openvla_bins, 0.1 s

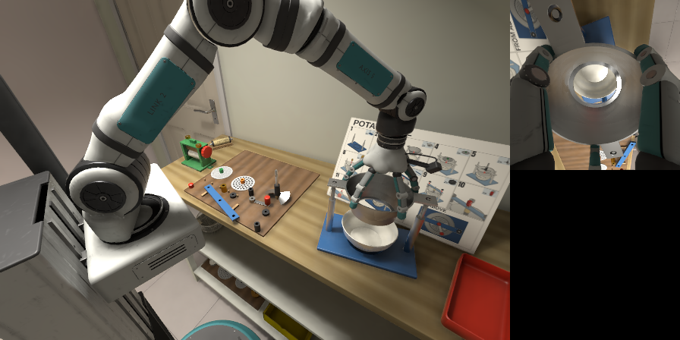R 341 60 635, 10 83 56, -99 1 16, 158, tips 0 -93 145, 89 -29 145, 54 75 145, -54 74 145, -88 -29 145. Base. Camera 1650, -10 -82 -56

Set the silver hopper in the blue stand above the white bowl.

129 131 130 128 128 128 248 128 128 128 128 128 128 128 128 128 128 128 128 129 127 129 128 128 128
